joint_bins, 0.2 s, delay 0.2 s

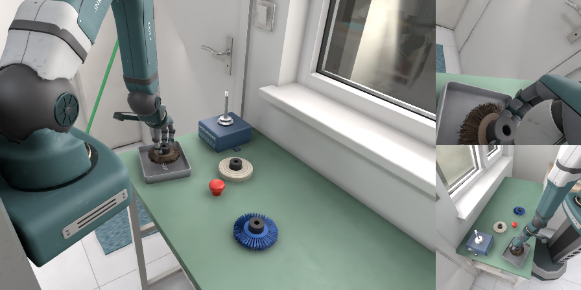R joints -21 44 134 -35 0, 453 166 73, 0 0 -100, 93 36 0, 30, tips 15 23 124, 21 68 125, 4 68 126. Torso joints 711. Camera -122 -455 625, 68 49 -55, 60 -80 3

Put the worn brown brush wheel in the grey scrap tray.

128 134 126 125 128 39 128 128 128 128 128 128 128 128 128 128
